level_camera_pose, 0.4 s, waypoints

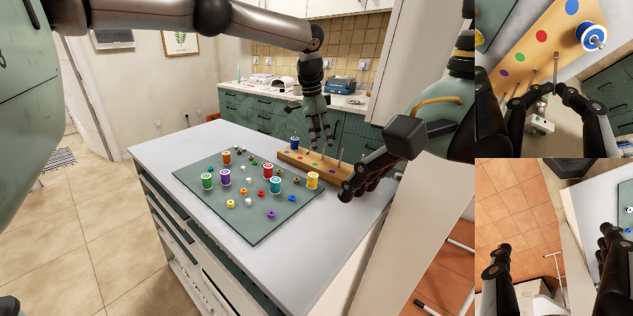R 184 178 159, 0 100 0, -44 0 90, 126, tips 0 -75 145, 23 74 147, 0 74 147, -23 74 147. L 262 310 692, 20 98 -3, 11 0 99, 1, tips 0 11 144, 23 -96 135, 0 -7 146, -23 -98 133. Base. Camera 422, -3 49 87, 100 5 0
R546544290500600500456500590126t500500500i500500500m500500500r500500500 L566577423520598497511500599001t500500500i500500500m500500500r500500500 B500500500

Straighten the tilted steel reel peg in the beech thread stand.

L561576424540591496511500599000t500490497i500510507m500513494r500508506
